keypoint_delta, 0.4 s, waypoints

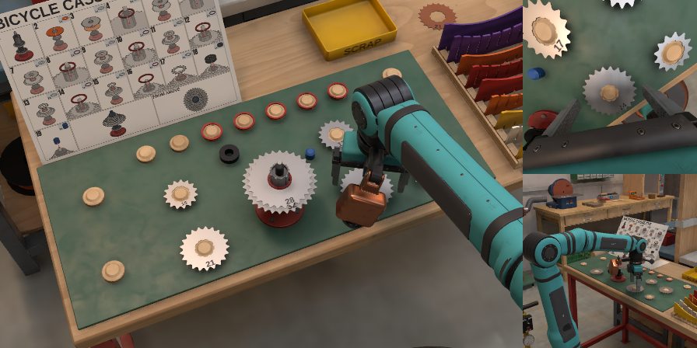R 174 1108 696, 0 100 0, 99 0 -15, 110. Camera 1143, -2 84 54, 100 2 0

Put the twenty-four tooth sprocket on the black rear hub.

R500515500
